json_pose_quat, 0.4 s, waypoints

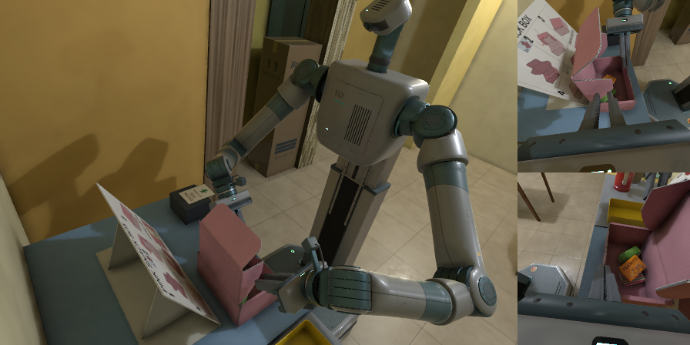R 524 21 884, 0 71 -71, 100 0 0, 2. L 618 199 976, 3 -71 -71, -100 -4 0, 18. Base. Camera 983 491 1595, -59 -60 -55, -76 63 13
{"right": {"position": [0.524, 0.021, 0.884], "rotation": [0.269, -0.653, -0.654, -0.270], "gripper": 0.002}, "left": {"position": [0.618, 0.199, 0.976], "rotation": [0.265, 0.666, -0.640, 0.277], "gripper": 0.018}, "base": [0.000, 0.000, 0.000]}

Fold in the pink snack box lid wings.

{"right": {"position": [0.525, 0.020, 0.884], "rotation": [0.270, -0.652, -0.655, -0.270], "gripper": 0.000}, "left": {"position": [0.623, 0.212, 1.069], "rotation": [0.267, 0.657, -0.650, 0.272], "gripper": 0.044}}
